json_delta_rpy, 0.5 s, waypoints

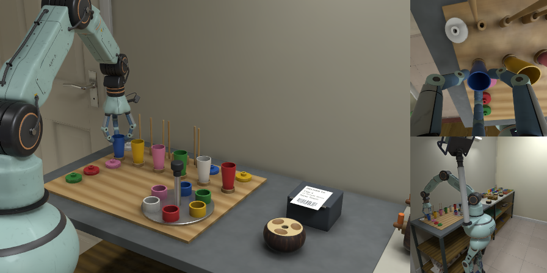R 543 198 94, 1 1 -100, -62 -79 -1, 38, tips 0 -27 146, 24 13 146, -24 13 146. Base. Camera -617 -914 683, 79 51 -35, 55 -84 1

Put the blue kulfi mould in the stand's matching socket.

{"arm": {"position": {"x": -2.7, "y": -8.4, "z": 53.1}, "rotation": {"roll": 0.0, "pitch": 0.0, "yaw": -0.8}, "grip": 0.17, "thumb": {"thumb_x": 0.0, "thumb_y": 8.2, "thumb_z": -3.1}, "index": {"index_x": -12.7, "index_y": -7.0, "index_z": -4.7}, "middle": {"middle_x": 12.3, "middle_y": -6.6, "middle_z": -5.0}}, "base": {"forward": 0.1, "left": 0.0, "turn_left": 0.0}}
